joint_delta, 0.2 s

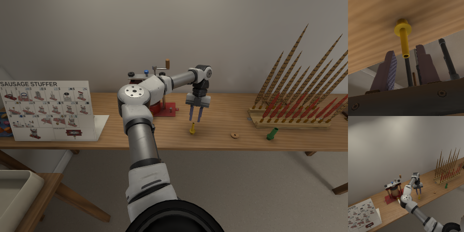R joints -26 98 100 76 66 103 -34, 749 -97 94, -41 11 -91, -26 -97 0, 30. Torso joints 594. Base. Camera 251 1 608, 71 1 -70, 1 -100 0

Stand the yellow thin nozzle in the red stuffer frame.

R491496504517504491495500 B500500500
